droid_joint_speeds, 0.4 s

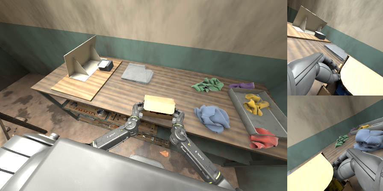R joints 1 28 -47 107 -51 -52 156, 484 -98 909, 74 55 -38, 60 -80 1, 3, tips 12 30 104, 17 47 107, 3 45 105, -11 43 102, -20 40 92. L joints -5 25 -41 109 -54 -49 154, 471 106 905, 75 -55 -37, -59 -81 -1, 7, tips 13 -31 105, 19 -52 107, 3 -48 106, -11 -49 102, -18 -42 91. Torso joints 826. Base. Head 15 53. Camera 123 19 1488, 59 15 -80, 25 -97 0

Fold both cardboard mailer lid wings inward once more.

[0.00, 0.00, 0.00, 0.00, 0.00, 0.00, 0.00, 1.00, 0.000, 0.000, 0.000, 0.001, -0.002, -0.003, 0.002, 0.004, 0.000, 0.000, 0.000, 0.000, -0.009, 0.002, 0.000, 0.00, 0.01, 0.01, 0.05, 0.05, -0.02, -0.05, 0.93, -0.004, 0.032, 0.010, 0.003, -0.034, 0.012, -0.001, -0.017, 0.007, 0.000, 0.000, 0.000, 0.016, 0.001, -0.002, 0.000, 0.000, 0.000, 0.000, 0.00, 0.00]
